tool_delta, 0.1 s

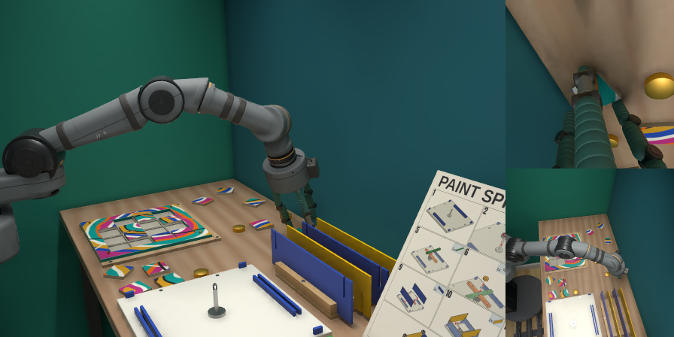R 105 499 1249, 26 92 30, -61 39 -69, 59. Base. Camera 522, -1 27 96, 100 5 0

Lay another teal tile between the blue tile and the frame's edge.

R500500500500500500494 B500500500
